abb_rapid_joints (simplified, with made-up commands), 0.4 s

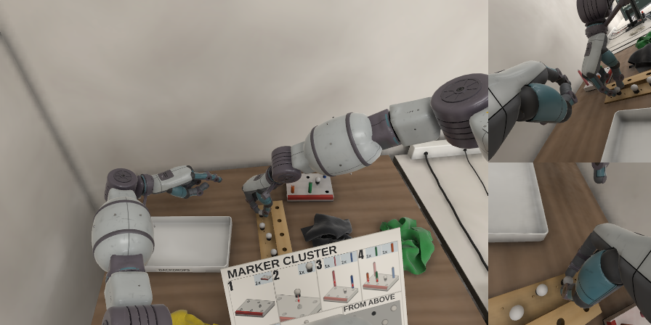R joints 98 16 -120 76 67 -33 44, 763 61 40, -11 -9 -99, 81 57 -14, 3, tips 21 41 153, 24 75 154, 9 55 79. L joints 55 26 -16 54 96 -77 -83, 824 250 121, 16 -47 -87, -27 83 -49, 0, tips 44 -96 117, 40 -136 150, 8 -50 80. Torso joints 531. Base. Camera 28 240 931, 73 -14 -66, -24 -97 -6
T_ROB_R: MoveAbsJ [97.8,15.7,-120.3,75.5,67.3,-33.3,43.7], v10, fine, tool0;
T_ROB_R: g_MoveTo 3.2;
T_ROB_R: Set_thumb [21.2,41.3,152.8];
T_ROB_R: Set_index [23.8,75.0,154.3];
T_ROB_R: Set_middle [9.1,54.8,79.0];
T_ROB_L: MoveAbsJ [54.6,26.0,-15.8,54.2,95.6,-76.6,-83.1], v10, fine, tool0;
T_ROB_L: g_MoveTo 0.0;
T_ROB_L: Set_thumb [44.1,-95.5,117.1];
T_ROB_L: Set_index [39.8,-136.4,149.5];
T_ROB_L: Set_middle [7.7,-50.0,80.1];
Set_torso [531.4];
Set_base [0.0,0.0,0.0];

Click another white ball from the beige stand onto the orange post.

T_ROB_R: MoveAbsJ [100.7,17.4,-120.0,78.4,69.0,-34.7,43.1], v100, fine, tool0;
T_ROB_R: g_MoveTo 0.0;
T_ROB_R: Set_thumb [22.5,54.7,148.9];
T_ROB_R: Set_index [25.6,62.6,150.2];
T_ROB_R: Set_middle [9.1,54.9,78.9];
T_ROB_L: MoveAbsJ [54.6,26.0,-15.8,54.3,95.5,-76.6,-83.0], v10, fine, tool0;
T_ROB_L: Set_thumb [44.0,-95.4,117.1];
T_ROB_L: Set_index [39.7,-136.2,149.6];
T_ROB_L: Set_middle [7.7,-50.0,80.0];
